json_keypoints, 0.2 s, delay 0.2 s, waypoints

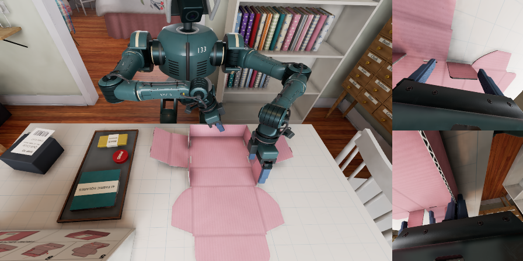R 404 136 55, 1 47 -88, -100 0 -1, 3. L 582 240 42, 21 0 -98, 98 0 21, 100. Base. Camera 902 3 584, -67 4 -74, 3 100 3
{"right": {"points": [402.8, 79.7, 161.4, 415.2, 136.0, 55.5, 392.5, 136.0, 55.3]}, "left": {"points": [556.3, 239.9, 159.0, 640.5, 240.0, 54.5, 523.0, 239.9, 29.0]}, "base": [0.0, 0.0, 0.000]}

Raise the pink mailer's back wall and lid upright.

{"right": {"points": [404.1, 80.0, 152.6, 414.1, 136.0, 46.4, 394.0, 136.1, 46.4]}, "left": {"points": [546.1, 239.7, 158.4, 630.1, 239.8, 53.7, 512.5, 239.5, 28.4]}, "base": [0.5, 0.5, 0.000]}
